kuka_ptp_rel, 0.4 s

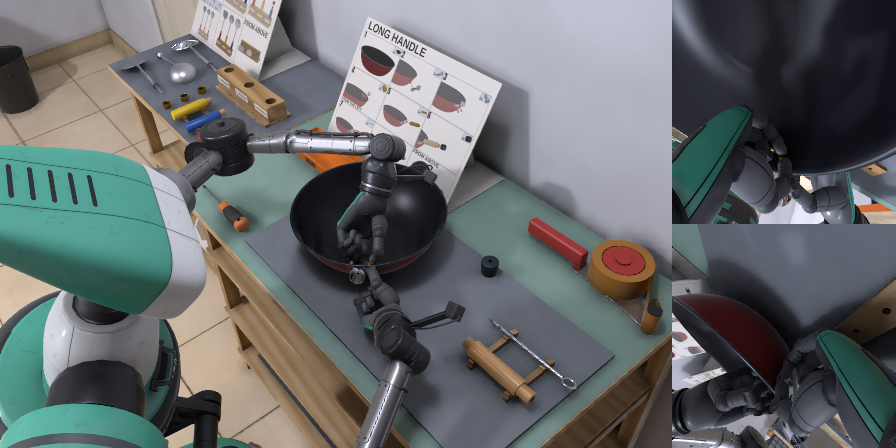R joints 69 14 -61 88 101 -51 112, 485 219 84, -31 91 28, 14 33 -93, 0, tips 19 36 107, 20 55 109, 6 45 63, -10 43 56, -22 42 50. L joints 89 66 -65 95 122 -102 137, 485 220 85, -11 -92 -38, 48 -38 79, 0, tips 18 -36 105, 19 -55 107, 7 -43 72, -10 -40 64, -21 -39 58. Torso joints 108. Base. Camera 425 -585 952, 1 73 -68, 99 -9 -8

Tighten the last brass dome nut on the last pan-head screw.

R: PTP_REL {A1 0.02, A2 0.01, A3 -0.04, A4 0.09, A5 -0.07, A6 0.04, A7 0.10}
R: GRIP(0.2)
L: PTP_REL {A1 -1.13, A2 4.88, A3 0.98, A4 6.63, A5 -4.12, A6 7.95, A7 -11.01}
L: SET_thumb({thumb_x -0.8, thumb_y 0.6, thumb_z 0.9})
L: SET_index({index_x -0.8, index_y -1.3, index_z 0.8})
L: SET_middle({middle_x 0.1, middle_y -0.2, middle_z -4.4})
L: SET_ring({ring_x 0.1, ring_y -0.4, ring_z -3.8})
L: SET_little({little_x 0.6, little_y 0.0, little_z -2.5})
